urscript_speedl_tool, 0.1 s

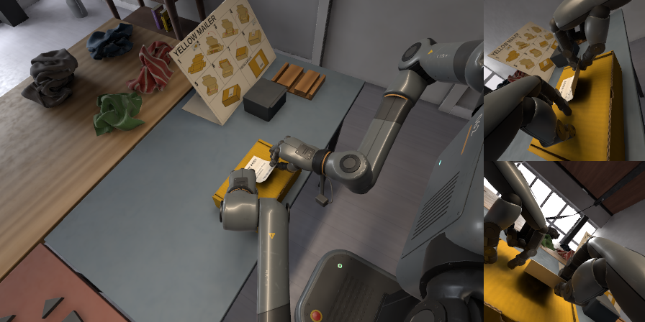R 26 672 433, -46 83 32, -68 -56 48, 0, tips 17 35 123, 23 46 123, 6 47 125, -14 43 56. L -46 704 357, -1 99 14, 5 14 -99, 6, tips 17 -31 124, 25 -62 125, 6 -44 75, -13 -40 67. Base. Camera 794, -8 83 55, 100 10 0

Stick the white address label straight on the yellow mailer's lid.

speedl(in_tool([-0.002, -0.010, 0.008, -0.02, -0.01, 0.02]), a=5) # right
rq_move(255) # right
set_thumb([0.000, 0.000, 0.000]) # right
set_index([0.000, 0.000, 0.000]) # right
set_middle([0.000, 0.000, 0.000]) # right
set_ring([0.000, 0.000, 0.000]) # right
speedl(in_tool([0.000, 0.000, 0.000, 0.00, 0.00, 0.00]), a=5) # left
rq_move(220) # left
set_thumb([0.000, 0.000, 0.000]) # left
set_index([0.000, 0.000, 0.000]) # left
set_middle([0.000, 0.000, 0.000]) # left
set_ring([0.000, 0.000, 0.000]) # left
set_base([0.000, 0.000, 0.00])
